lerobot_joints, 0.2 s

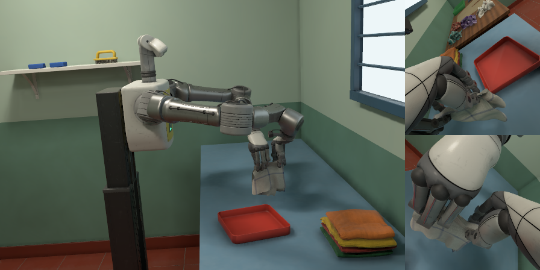R joints 71 58 -72 107 113 -55 -48, 582 -125 975, 0 2 -100, -19 98 2, 0, tips 18 44 133, 24 61 135, 7 61 135, -12 57 131. L joints 78 30 -86 118 49 -50 41, 494 -144 974, 5 -1 -100, -26 96 -2, 0, tips 18 -45 134, 24 -61 135, 6 -62 135, -11 -58 132. Torso joints 766. Base. Camera 312 -1725 1482, -2 98 -22, 100 1 -7
{"right_j1.pos": 71.1, "right_j2.pos": 58.0, "right_j3.pos": -72.2, "right_j4.pos": 106.8, "right_j5.pos": 112.7, "right_j6.pos": -55.1, "right_j7.pos": -47.9, "right_grip.pos": 0, "right_thumb_x.pos": 17.7, "right_thumb_y.pos": 44.4, "right_thumb_z.pos": 132.7, "right_index_x.pos": 24.3, "right_index_y.pos": 60.6, "right_index_z.pos": 134.8, "right_middle_x.pos": 6.8, "right_middle_y.pos": 61.3, "right_middle_z.pos": 134.6, "right_ring_x.pos": -11.8, "right_ring_y.pos": 57.4, "right_ring_z.pos": 131.5, "left_j1.pos": 77.8, "left_j2.pos": 29.9, "left_j3.pos": -85.6, "left_j4.pos": 118.4, "left_j5.pos": 49.1, "left_j6.pos": -50.3, "left_j7.pos": 40.7, "left_grip.pos": 0, "left_thumb_x.pos": 17.6, "left_thumb_y.pos": -44.7, "left_thumb_z.pos": 133.6, "left_index_x.pos": 24.4, "left_index_y.pos": -60.6, "left_index_z.pos": 134.9, "left_middle_x.pos": 6.5, "left_middle_y.pos": -62.0, "left_middle_z.pos": 135.5, "left_ring_x.pos": -11.2, "left_ring_y.pos": -57.9, "left_ring_z.pos": 131.6, "t1.pos": 766.2, "forward.pos": 0.0, "left.pos": 0.0, "turn_left.pos": 0.0}

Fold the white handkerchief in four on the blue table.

{"right_j1.pos": 71.6, "right_j2.pos": 56.9, "right_j3.pos": -72.3, "right_j4.pos": 107.0, "right_j5.pos": 111.8, "right_j6.pos": -54.7, "right_j7.pos": -46.4, "right_grip.pos": 0, "right_thumb_x.pos": 17.7, "right_thumb_y.pos": 50.6, "right_thumb_z.pos": 130.5, "right_index_x.pos": 24.0, "right_index_y.pos": 56.4, "right_index_z.pos": 133.1, "right_middle_x.pos": 6.6, "right_middle_y.pos": 59.1, "right_middle_z.pos": 133.6, "right_ring_x.pos": -11.8, "right_ring_y.pos": 57.8, "right_ring_z.pos": 131.5, "left_j1.pos": 77.5, "left_j2.pos": 31.6, "left_j3.pos": -85.6, "left_j4.pos": 119.5, "left_j5.pos": 49.4, "left_j6.pos": -49.9, "left_j7.pos": 40.1, "left_grip.pos": 13, "left_thumb_x.pos": 14.6, "left_thumb_y.pos": -31.7, "left_thumb_z.pos": 134.1, "left_index_x.pos": 24.5, "left_index_y.pos": -72.6, "left_index_z.pos": 135.4, "left_middle_x.pos": 6.5, "left_middle_y.pos": -73.5, "left_middle_z.pos": 135.5, "left_ring_x.pos": -11.2, "left_ring_y.pos": -70.9, "left_ring_z.pos": 132.1, "t1.pos": 766.2, "forward.pos": 0.0, "left.pos": -0.1, "turn_left.pos": 0.0}
